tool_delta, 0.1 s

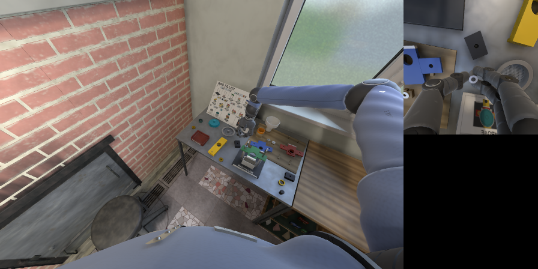R 314 828 681, 0 100 1, -86 0 50, 4, tips 0 -14 176, 15 13 178, -15 12 178. Base. Head 2 50. Camera 1669, 0 77 64, 100 0 0

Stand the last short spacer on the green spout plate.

R524476460499501499496t500508497i500492497m500494498 B500500500
